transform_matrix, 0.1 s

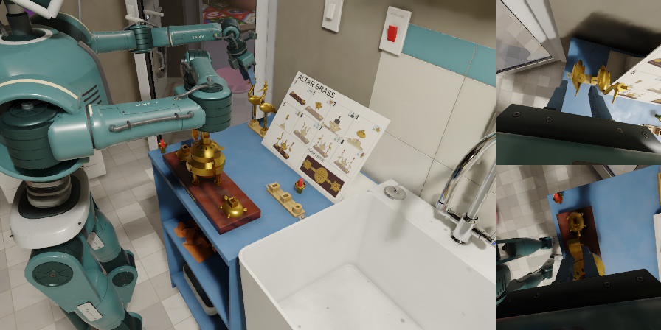R 377 177 220, -7 29 -96, 97 25 1, 17. L 638 422 217, 37 10 -92, 26 -97 0, 40. Base. Camera 216 -840 786, 26 77 -59, 95 -31 2
right matrix: -0.241 0.968 -0.067 0.377 0.925 0.250 0.286 0.177 0.294 0.007 -0.956 0.220; gripper: 0.017
left matrix: 0.891 0.256 0.375 0.638 0.235 -0.967 0.102 0.422 0.389 -0.003 -0.921 0.217; gripper: 0.040
base: 0.000 0.000 0.000

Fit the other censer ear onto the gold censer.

right matrix: -0.248 0.966 -0.067 0.377 0.923 0.257 0.285 0.177 0.293 0.009 -0.956 0.216; gripper: 0.000
left matrix: 0.891 0.256 0.375 0.638 0.235 -0.967 0.102 0.422 0.389 -0.003 -0.921 0.218
